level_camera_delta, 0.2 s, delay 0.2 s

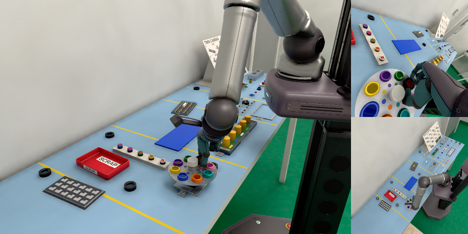R 77 460 715, -7 100 2, 1 -2 100, 18, tips 16 25 107, 17 69 108, 6 45 63, -10 43 56, -22 41 51. Base. Camera 517, 0 41 91, 100 0 0

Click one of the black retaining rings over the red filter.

R502513501500499499485t504529486i506471482m500500500r500500500l500500500 B500500500
